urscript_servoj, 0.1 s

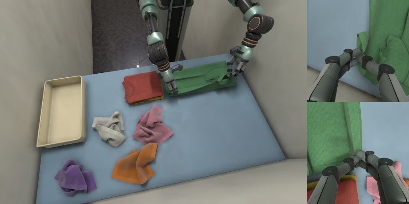R joints -16 -7 96 16 -56 -12, 414 -127 69, 42 31 -85, 90 -3 43, 0, tips 0 -5 146, 12 5 147, -12 6 147. L joints -18 -1 110 17 -68 -1, 411 170 133, 40 -27 -87, -92 -10 -39, 0, tips 0 6 146, 12 -1 147, -12 -5 146. Torso joints 881. Base. Camera 758 -306 760, -39 8 -92, 19 98 0
servoj([-0.2787, -0.1205, 1.6686, 0.2716, -0.9749, -0.2071]) # right
rq_move(255) # right
set_thumb([0.000, -0.005, 0.146]) # right
set_index([0.012, 0.005, 0.147]) # right
set_middle([-0.012, 0.006, 0.147]) # right
servoj([-0.3142, -0.0145, 1.9209, 0.2881, -1.1924, -0.0168]) # left
rq_move(255) # left
set_thumb([0.000, 0.006, 0.146]) # left
set_index([0.012, -0.001, 0.147]) # left
set_middle([-0.012, -0.005, 0.146]) # left
set_torso([0.881])
set_base([0.000, 0.000, 0.0000])

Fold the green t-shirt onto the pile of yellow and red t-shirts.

servoj([-0.3309, -0.1194, 1.6820, 0.3058, -0.8794, -0.2495]) # right
set_thumb([0.000, 0.011, 0.138]) # right
set_index([0.012, -0.007, 0.141]) # right
set_middle([-0.012, -0.006, 0.142]) # right
servoj([-0.4189, -0.0075, 1.9616, 0.3284, -1.0754, -0.0477]) # left
set_thumb([0.000, -0.024, 0.125]) # left
set_index([0.012, 0.023, 0.132]) # left
set_middle([-0.012, 0.018, 0.134]) # left
